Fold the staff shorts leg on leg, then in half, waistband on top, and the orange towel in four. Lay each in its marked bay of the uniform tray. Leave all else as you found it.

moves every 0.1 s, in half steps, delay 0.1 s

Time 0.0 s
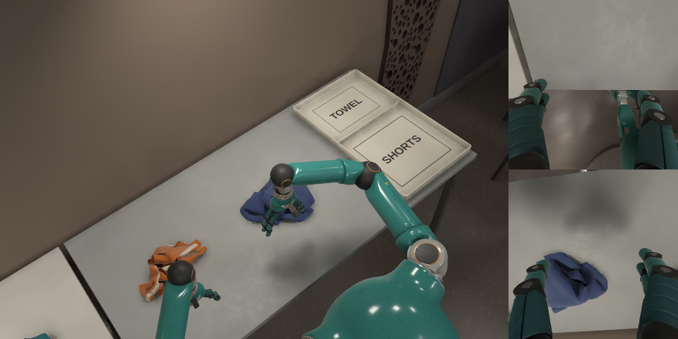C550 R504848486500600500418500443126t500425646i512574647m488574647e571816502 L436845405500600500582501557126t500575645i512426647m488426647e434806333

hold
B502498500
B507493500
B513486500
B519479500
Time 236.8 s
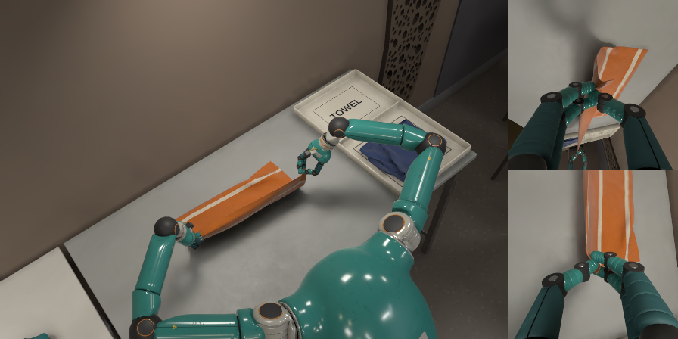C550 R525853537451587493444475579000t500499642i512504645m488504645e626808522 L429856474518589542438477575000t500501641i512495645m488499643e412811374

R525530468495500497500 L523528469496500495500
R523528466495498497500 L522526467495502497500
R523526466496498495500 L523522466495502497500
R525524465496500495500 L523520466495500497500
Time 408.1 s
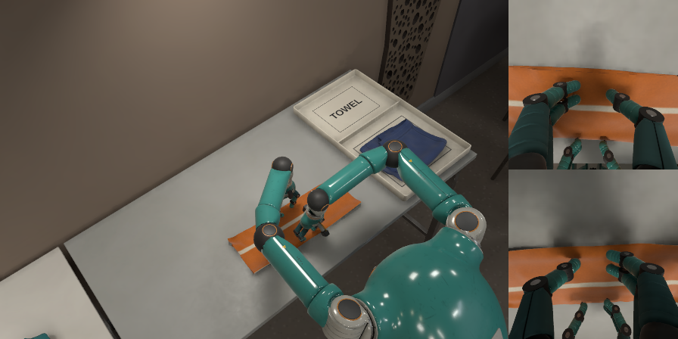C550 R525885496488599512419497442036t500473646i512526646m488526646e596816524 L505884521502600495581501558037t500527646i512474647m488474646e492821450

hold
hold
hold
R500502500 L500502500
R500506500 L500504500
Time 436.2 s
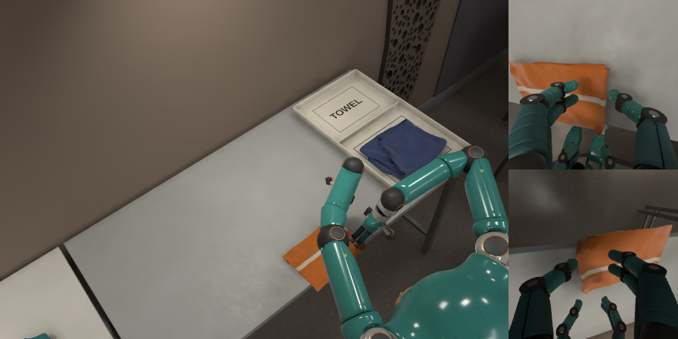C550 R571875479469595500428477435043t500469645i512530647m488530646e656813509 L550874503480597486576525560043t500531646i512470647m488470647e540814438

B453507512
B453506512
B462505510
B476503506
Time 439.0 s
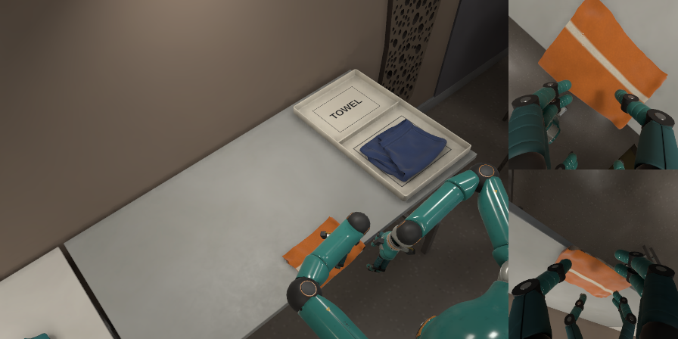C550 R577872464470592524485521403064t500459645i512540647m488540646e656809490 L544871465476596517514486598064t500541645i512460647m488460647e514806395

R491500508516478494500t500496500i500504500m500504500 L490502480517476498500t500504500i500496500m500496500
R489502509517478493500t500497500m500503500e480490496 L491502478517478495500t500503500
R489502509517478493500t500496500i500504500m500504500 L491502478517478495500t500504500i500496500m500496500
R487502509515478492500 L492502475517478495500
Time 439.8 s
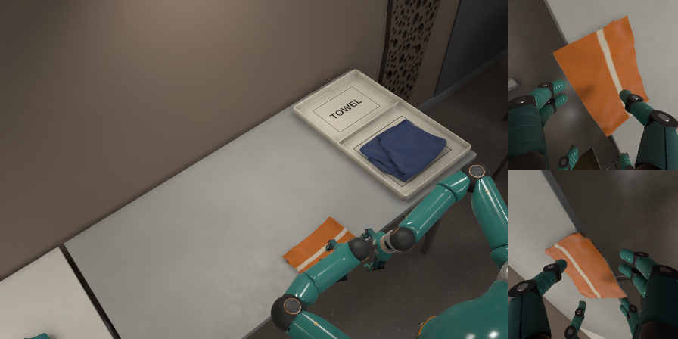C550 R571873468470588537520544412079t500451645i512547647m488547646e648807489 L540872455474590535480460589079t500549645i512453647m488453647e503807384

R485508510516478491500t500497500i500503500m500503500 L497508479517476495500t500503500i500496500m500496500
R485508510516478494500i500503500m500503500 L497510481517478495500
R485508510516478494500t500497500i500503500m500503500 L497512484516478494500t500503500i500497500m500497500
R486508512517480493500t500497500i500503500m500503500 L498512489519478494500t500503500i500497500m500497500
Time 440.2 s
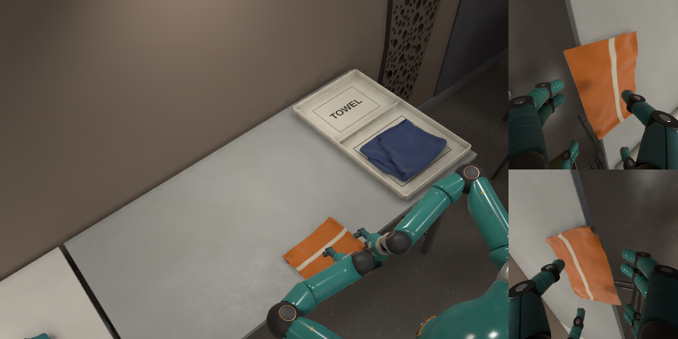C550 R568875471469584543538553424086t500448645i512551647m488551646e644807488 L539875451470585542461448576086t500552645i512449647m488449647e501809380

R489514512516480491500t500497500i500503500m500503500 L498518491517478495500t500503500
R491534511513482494500 L497538497514482495500
R491552511511486498500t500498500m500502500 L500556503513486497500t500502500i500499500m500499500e502540509
R492556509510490499500t500499500 L498560504510490499500t500501500i500499500m500499500
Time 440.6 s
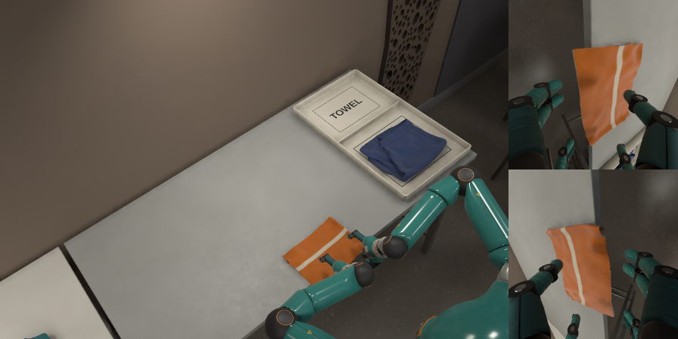C550 R566881473467582547548558434090t500446645i512553647m488553647e641811488 L539882451467582547452442566090t500554646i512447647m488447647e500816380

R495552507506494500500 L497552505506494500500
R498542504503496500500 L498542504504496499500
R498528504503498500500 L497528503
R498514501 L498514501
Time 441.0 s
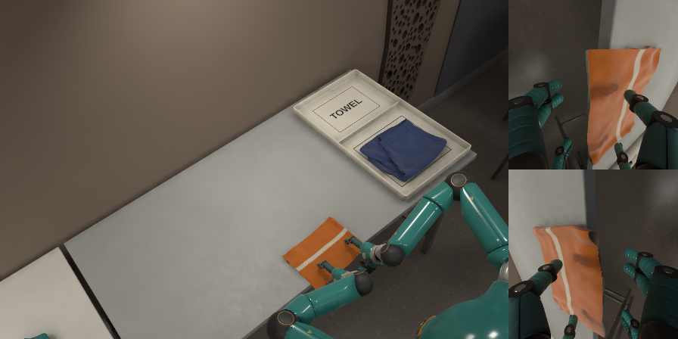C550 R565890474465580549551560438091t500445645i512553647m488554647e640817488 L538891452465580549449440562091t500555646i512447647m488447647e501823381

Re497496500
R500500500
L500500500
hold
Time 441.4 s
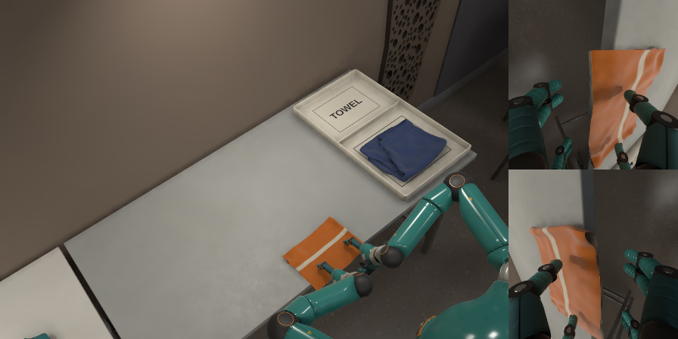C550 R565891474465580549551560438091t500445645i512553647m488554647e639816488 L538892452465580549449440562091t500555646i512447647m488447647e501824381

hold
hold
L498500501
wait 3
L512500484
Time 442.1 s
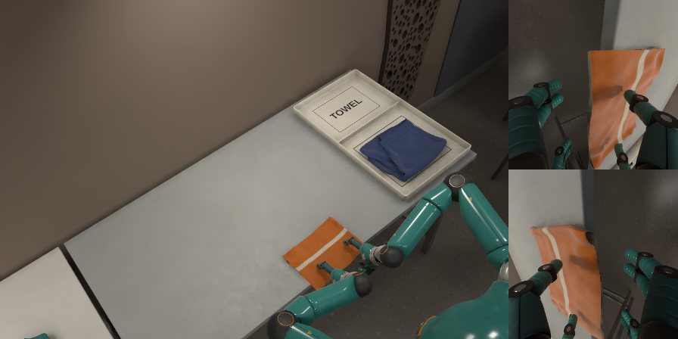C550 R565891474465580549551560438091t500445645i512553647m488554647e639816488 L538892452465580549449440562091t500555646i512447647m488447647e501824381

L524500463e500500500
L532504448e500504500
L534510438e504514502
L526532445500498500500e503530500
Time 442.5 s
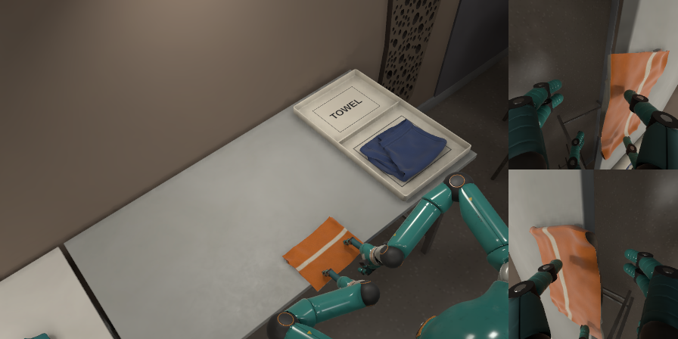C550 R565891474465580549551560438091t500445645i512553647m488554647e639816488 L544893442465580549449440562091t500555646i512447647m488447647e501825381

L515554457e503542497
L506568473500500500500e505550496
L501572486e505550496
L499568493e505544496
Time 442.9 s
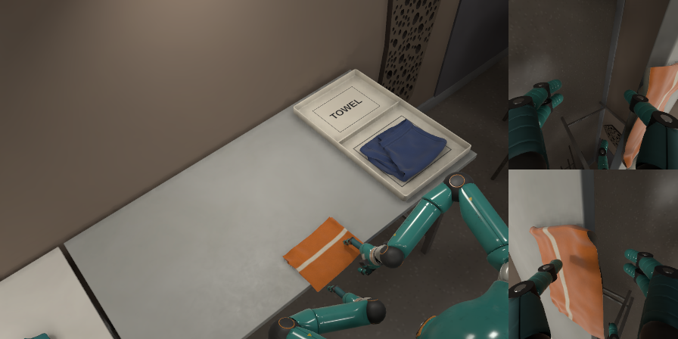C550 R565891474465580549551560438091t500445645i512553647m488554647e639816488 L546908435465579549449439561091t500555646i512447647m488447647e501835380

L497556497e507536496
L499544498e506526498
L500532500
L500516500
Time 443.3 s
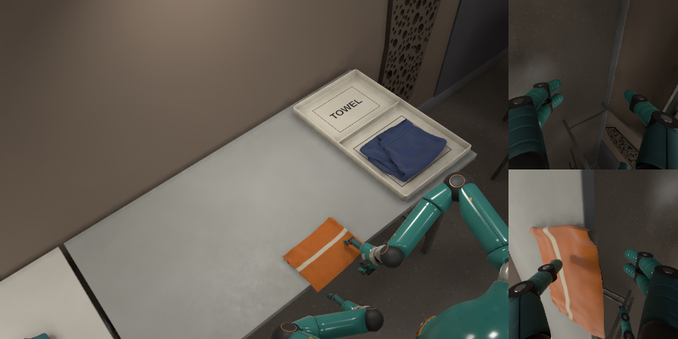C550 R565891474465580549551560438091t500445645i512553647m488554647e639816488 L546917435465579550449439561091t500555646i512447647m488447647e503842380

hold
hold
L500484500t500501500i500499500m500499500
L501466502i500498500m500498500
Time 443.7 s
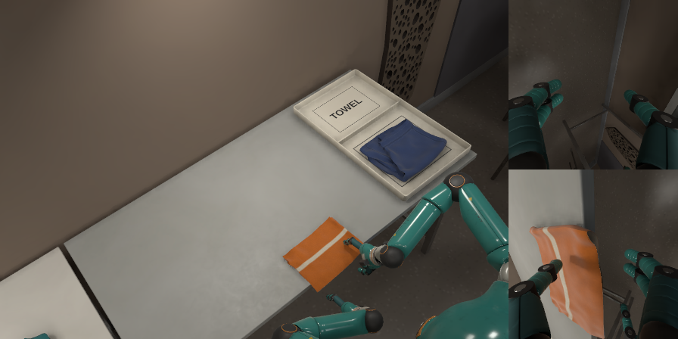C550 R565891474465580549551560438091t500445645i512553647m488554647e639816488 L546916435465579550449439561091t500555646i512447647m488447647e503841380

L504448505
L505438506t500502500m500498500e497460508
R501498502 L508436506e498452513
R501498502500498500500 L508436509
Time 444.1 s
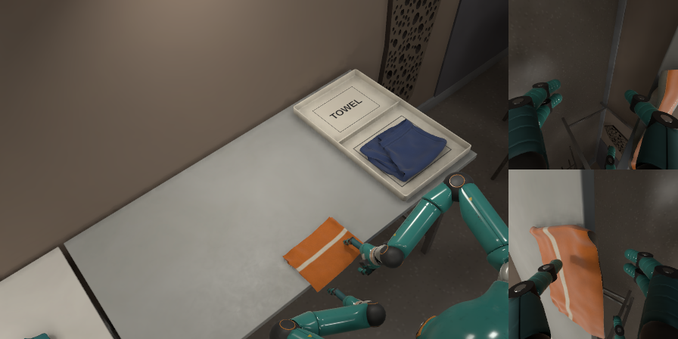C550 R565891474465580549551560438091t500445645i512553647m488554647e639816488 L547903436465579550449439561095t500556646i512445647m488445647e502833381

L505440514
Rt500501500i500499500m500499500 L498444525
R501498502 L486460539
R501498504i500499500 L474478549
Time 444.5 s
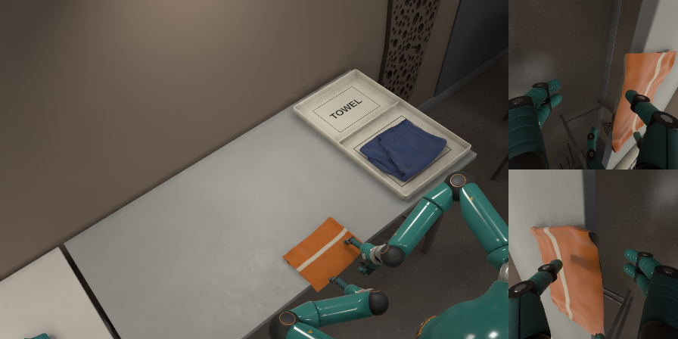C550 R565891475465580549551560439090t500446645i512553647m488553646e640816488 L547892441465580549449439561095t500557646i512445647m488444647e502826383

R500498506m500499500 L467492553e499482498
R497498508 L464500553e499486498
R495500510t500504500i500497500m500496500 L463502554
R492500512t500502500i500498500m500498500 L464504553
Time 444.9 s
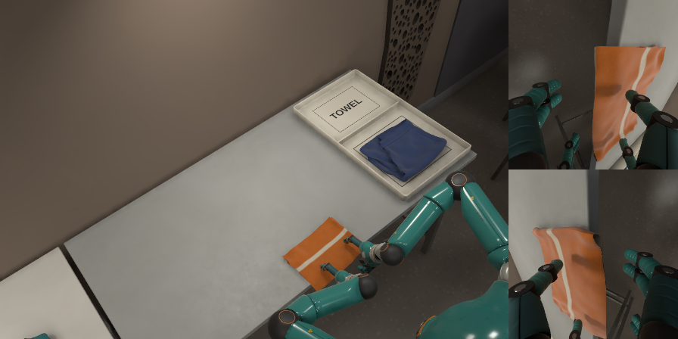C550 R564890476465580549551560439088t500447645i512552647m488552646e640815488 L539891453465580549449440561095t500557646i512445647m488444647e501823383

R484498522t500504500i500497500m500496500 L467502548
R480498528t500501500i500499500m500499500 L473502539
R481498527t500502500i500497500m500497500 L480502528
R486500520501500502500t500499500i500499500m500501500 L487502519
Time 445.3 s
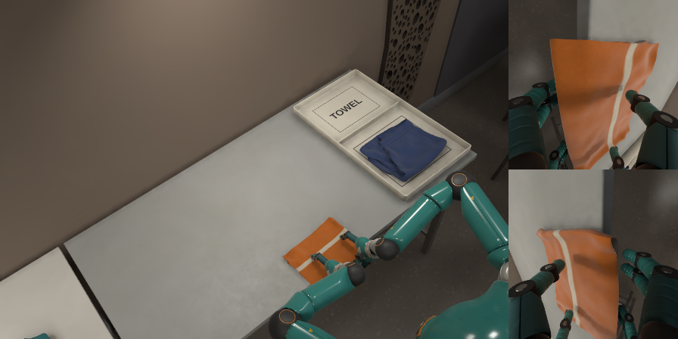C550 R561890482465580549551560439083t500449645i512550647m488549646e640815488 L533891462465580549449440561095t500557646i512445647m488444647e502824383

R491500511i500501500 L494500511
Rt500499500i500501500m500501500
hold
hold
R502494499t500501500i500499500m500499500 L500492497t500496500i500501500m500501500
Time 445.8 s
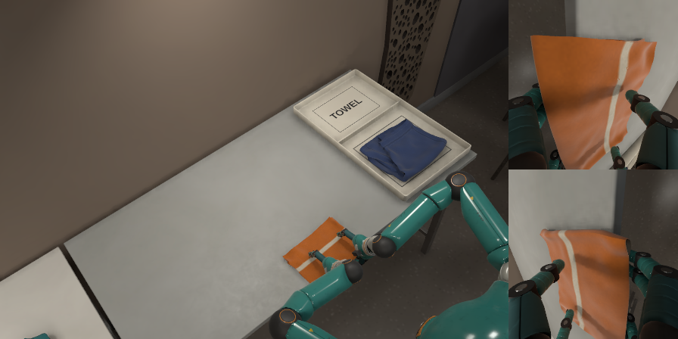C550 R560890483465579549551561439084t500449645i512550647m488550646e640815488 L532891463465580549449440561095t500557646i512445647m488444647e502824383

R502488499i500499500 L502484496t500492500i500504500m500504500e500486500
R502486499t500505500i500497500m500497500 L503482497t500498500i500500499m500500499e500480500
R503486497t500503500 L503484497500502500500t500494500i500504500m500504500e500484500
R503486497t500504500i500497500m500496500 L503484497t500501500e499490498
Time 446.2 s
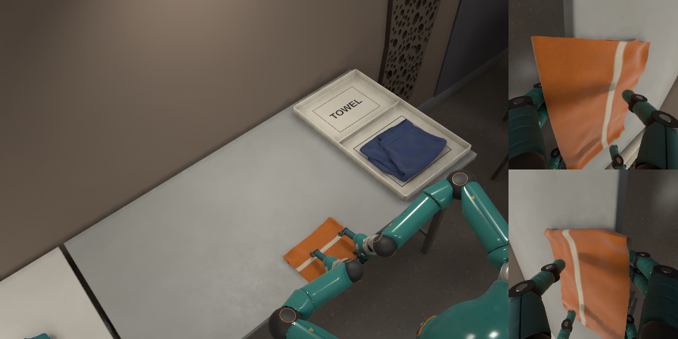C550 R560887482464579549551561439079t500452645i512548647m488548646e641814488 L533888462465580550449440561089t500552646i512447646m488446646e502821383

R502488499t500501500m500498500 L502482496t500499500
R502486499t500503500i500497500m500496500 L502480496t500494500i500507500m500507500
R503488497t500501500i500497500 L503484497t500495500i500505500m500507500
R503490497t500503500i500495500m500495500 L505488496t500493500i500505500m500505500
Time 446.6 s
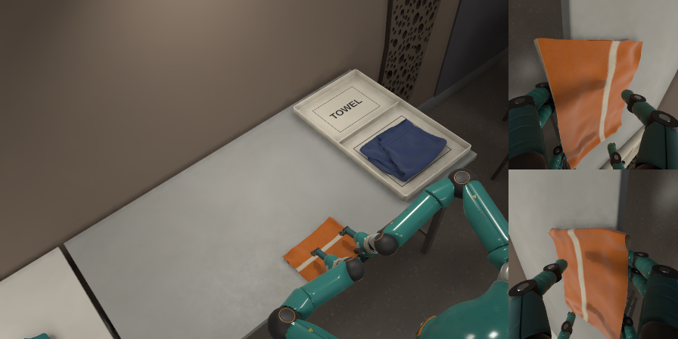C550 R561884482465579549551561439074t500454645i512545647m488544646e641812488 L533884462466580550449440562078t500547646i512453647m488452647e501819382

R505494496t500507500i500495500m500495500 L506494495i500508500m500508500
R505496493t500505500i500495500m500495500 L505498493t500493500i500511500m500510500
R505498493t500508500i500492500m500491500 L505498493t500493500i500512500m500512500
R503498495t500503500i500497500m500498500 L505498493t500491500i500511500m500512500
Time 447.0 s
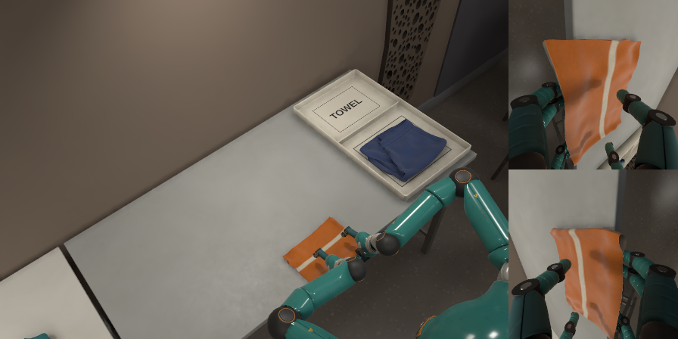C550 R561883481465579549551561439062t500460645i512540647m488539646e642811488 L534883460465580550449440562062t500541646i512462647m488462647e501818382

R505498496t500505500i500496500m500496500 L508498493t500489500m500508500
R506500495i500497500m500497500 L506500495t500488500i500505500m500505500
R506502495t500511500i500489500m500488500 L505504496t500488500i500508500m500508500
R505504493t500512500i500488500m500488500 L503506495t500494500i500505500m500505500
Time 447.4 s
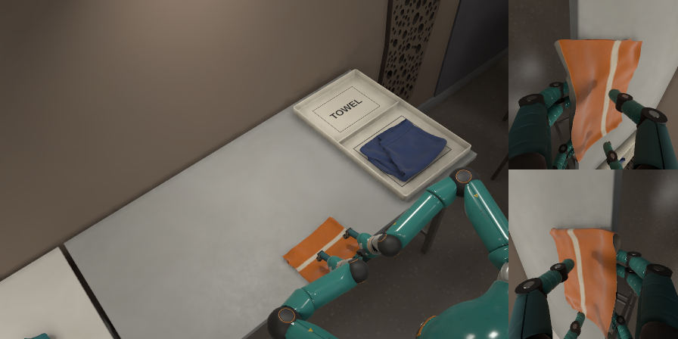C550 R563883480465579550551561439051t500465646i512534647m488533647e642811488 L535883459466580550449440562041t500528646i512470647m488470647e501819382

R505506493t500512500i500488500m500488500 L505506493t500494500i500509500m500509500
R505506493t500512500i500488500m500488500 L505504493t500494500i500505500m500505500
R505506496t500504499i500497499m500497499 L506504495t500490500i500509500m500509500
R505504496t500510497i500492498m500493498 L506506495t500494500i500511500m500507500
